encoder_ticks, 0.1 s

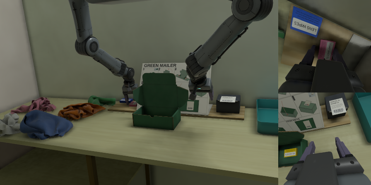R joints -33 48 -51 108 43 -24 36, 211 -273 160, 67 0 -75, 1 -100 0, 70. L joints 4 5 -14 59 -4 -50 31, 436 218 31, 21 1 -98, 22 -97 3, 60. Torso joints 725. Base. Camera -991 -504 525, 87 41 -26, 41 -91 -8
1677,2593,1467,3275,2535,1777,2461,70,2094,2110,1887,2721,2004,1479,2396,60,725,0,0,2048

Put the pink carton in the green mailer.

1677,2593,1467,3276,2535,1777,2461,70,2094,2110,1888,2722,2004,1478,2396,58,725,0,0,2048
